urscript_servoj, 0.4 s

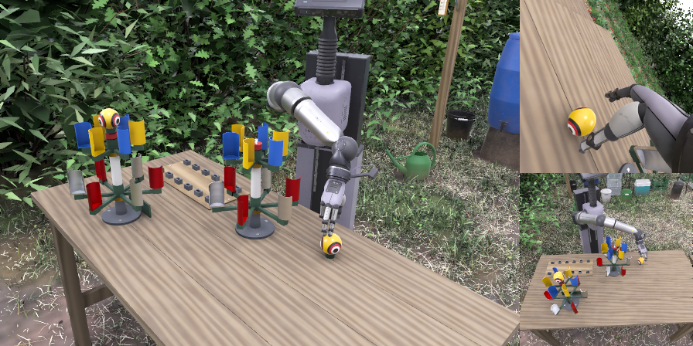R joints 111 -21 52 53 -83 -56 78, 573 203 103, 0 0 -100, 100 -2 0, 81, tips 12 -10 103, 19 88 105, 5 89 105, -8 34 55. Torso joints 674. Base. Camera 1550 430 686, -83 -38 -41, -42 91 2
servoj([1.9404, -0.3666, 0.8998, 0.9327, -1.4410, -0.9728, 1.3601])
rq_move(0)
set_thumb([0.012, -0.010, 0.103])
set_index([0.019, 0.088, 0.105])
set_middle([0.005, 0.089, 0.105])
set_ring([-0.008, 0.034, 0.055])
set_torso([0.674])
set_base([0.000, 0.000, 0.0000])

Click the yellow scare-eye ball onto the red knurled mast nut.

servoj([1.8720, -0.3691, 0.9015, 0.9299, -1.5326, -0.9670, 1.4071])
rq_move(32)
set_thumb([0.012, -0.002, 0.105])
set_index([0.020, 0.083, 0.105])
set_middle([0.005, 0.081, 0.105])
set_ring([-0.008, 0.034, 0.056])
set_base([0.000, 0.000, 0.0004])
